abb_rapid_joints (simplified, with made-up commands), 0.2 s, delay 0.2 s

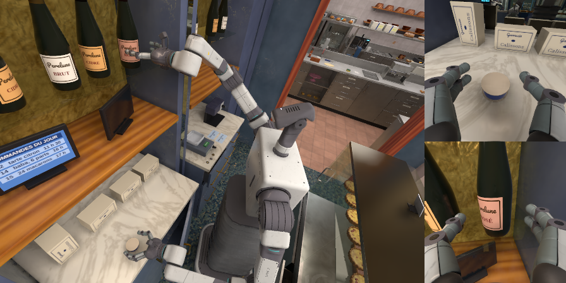R joints 131 21 -81 73 -143 91 -30, 643 -140 1737, 91 -41 -6, -41 -91 -1, 105, tips 0 -61 145, 12 60 147, -12 61 146. L joints -10 29 -4 96 -140 9 -102, 572 300 962, 95 -14 -27, -15 -99 0, 87, tips 0 52 146, 12 -52 147, -12 -51 147. Torso joints 417. Camera 292 635 2013, 0 -75 -66, -98 -13 15
T_ROB_R: MoveAbsJ [130.7,20.9,-80.9,73.3,-142.9,90.7,-30.1], v10, fine, tool0;
T_ROB_R: g_MoveTo 104.7;
T_ROB_R: Set_thumb [0.0,-61.4,145.3];
T_ROB_R: Set_index [11.5,60.4,146.5];
T_ROB_R: Set_middle [-11.5,60.6,146.4];
T_ROB_L: MoveAbsJ [-10.3,29.1,-3.9,96.1,-140.3,8.8,-102.5], v10, fine, tool0;
T_ROB_L: g_MoveTo 86.7;
T_ROB_L: Set_thumb [0.0,52.4,145.7];
T_ROB_L: Set_index [11.5,-51.6,147.0];
T_ROB_L: Set_middle [-11.5,-51.3,147.0];
Set_torso [417.0];

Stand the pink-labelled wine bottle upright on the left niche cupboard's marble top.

T_ROB_R: MoveAbsJ [127.3,18.6,-81.5,60.8,-145.3,80.1,-33.9], v300, fine, tool0;
T_ROB_R: g_MoveTo 105.2;
T_ROB_R: Set_thumb [0.0,-61.6,145.2];
T_ROB_R: Set_index [11.5,60.4,146.4];
T_ROB_R: Set_middle [-11.5,60.9,146.4];
T_ROB_L: MoveAbsJ [-19.9,27.7,5.0,110.0,-140.4,15.7,-102.6], v300, fine, tool0;
T_ROB_L: g_MoveTo 87.9;
T_ROB_L: Set_thumb [0.0,53.0,145.6];
T_ROB_L: Set_index [11.5,-52.4,146.9];
T_ROB_L: Set_middle [-11.5,-52.0,147.0];
